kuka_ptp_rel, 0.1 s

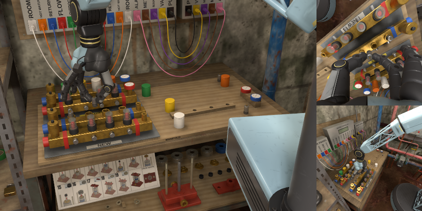R joints -51 54 -16 82 20 45 -40, 661 524 134, 2 5 -100, 39 92 5, 12, tips 0 -18 175, 30 95 176, 0 17 177, -30 95 176. Torso joints 589. Camera -328 396 630, 88 -7 -48, -9 -100 -2

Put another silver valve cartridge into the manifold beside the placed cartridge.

PTP_REL {A1 -0.22, A2 0.54, A3 0.13, A4 -0.46, A5 -0.03, A6 -0.11, A7 0.41}
GRIP(0.0)
